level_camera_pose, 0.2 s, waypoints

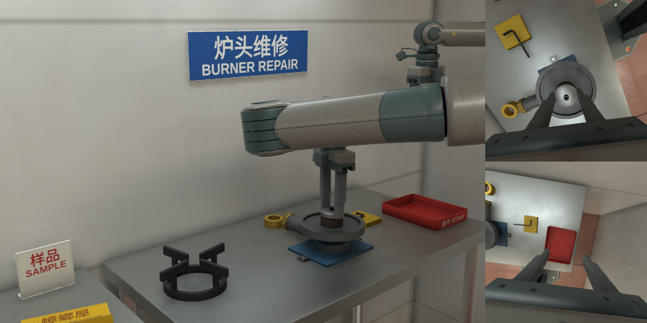R 544 270 1541, 0 100 0, 79 0 61, 84. L 224 449 1254, 0 100 0, 37 0 -93, 55. Base. Camera 559, 0 24 97, 100 2 0
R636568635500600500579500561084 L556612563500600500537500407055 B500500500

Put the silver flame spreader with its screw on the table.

R633569633 L555606562500600500537499407045
